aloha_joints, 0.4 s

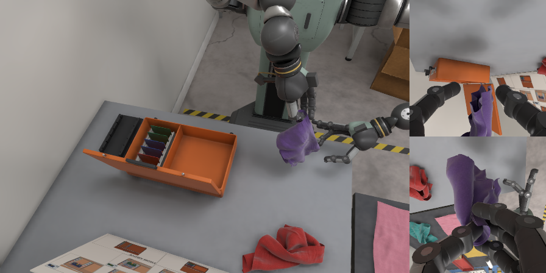R joints 134 9 -110 81 -55 45 8, 555 86 306, 8 38 -92, -98 18 -1, 0, tips 0 -3 143, 23 4 144, 0 14 147, -23 1 144. L joints 109 80 -121 122 -24 19 -17, 514 195 106, 35 -77 -53, 91 42 0, 40, tips 0 30 145, 23 -103 129, 0 -28 147, -23 -99 132. Torso joints 590. Base. Camera 1040 26 896, -51 -23 -83, -29 95 -9
[1.903, 1.401, -2.112, 2.128, -0.415, 0.325, -0.302, 0.32, 0.000, 0.030, 0.145, 0.023, -0.103, 0.129, 0.000, -0.028, 0.147, -0.023, -0.099, 0.132, 2.335, 0.163, -1.913, 1.421, -0.969, 0.779, 0.142, 0.00, 0.000, -0.003, 0.143, 0.023, 0.004, 0.144, 0.000, 0.014, 0.147, -0.023, 0.001, 0.144, 0.590, 0.000, 0.000, 0.000]

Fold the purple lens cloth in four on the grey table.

[1.907, 1.404, -2.106, 2.135, -0.420, 0.320, -0.289, 0.30, 0.000, 0.029, 0.145, 0.023, -0.103, 0.129, 0.000, -0.026, 0.147, -0.023, -0.103, 0.129, 2.335, 0.164, -1.913, 1.421, -0.969, 0.778, 0.142, 0.00, 0.000, 0.004, 0.139, 0.023, 0.004, 0.144, 0.000, 0.003, 0.144, -0.023, 0.001, 0.144, 0.590, 0.000, 0.000, 0.000]
